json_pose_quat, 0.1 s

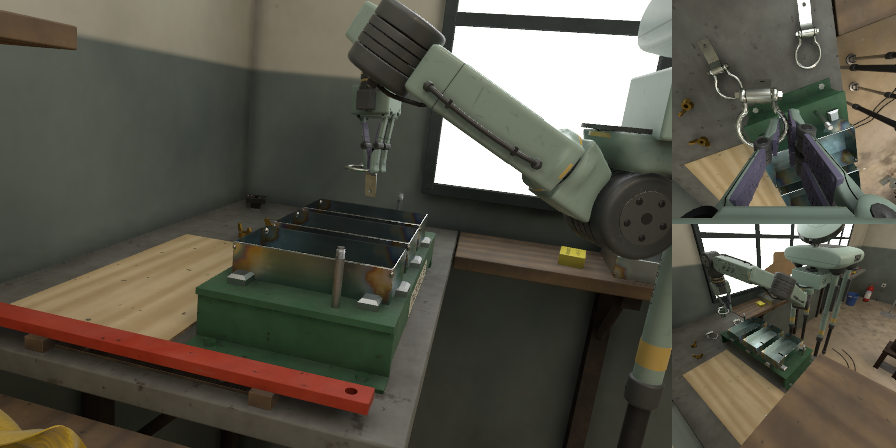R 614 -248 177, -8 8 -99, -94 32 10, 9. Base. Camera 405 762 289, 25 -94 -23, -96 -28 9
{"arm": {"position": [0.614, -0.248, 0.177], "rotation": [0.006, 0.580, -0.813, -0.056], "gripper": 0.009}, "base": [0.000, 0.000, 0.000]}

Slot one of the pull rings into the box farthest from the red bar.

{"arm": {"position": [0.619, -0.212, 0.201], "rotation": [-0.032, 0.468, -0.880, -0.074], "gripper": 0.000}}
